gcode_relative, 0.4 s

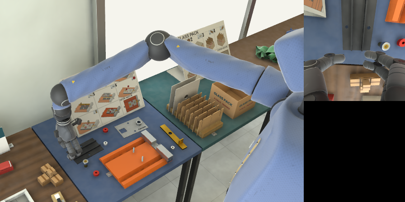R 904 81 45, -4 0 -100, -95 30 3, 49, tips 0 -36 159, 15 35 161, -15 35 161. Base. Camera 73 862 1283, 37 -68 -64, -85 -52 7

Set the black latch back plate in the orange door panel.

G91 G1 X-19.8 Y-49.8 Z29.9 A0.8 B-2.4 C0.9 S49.0
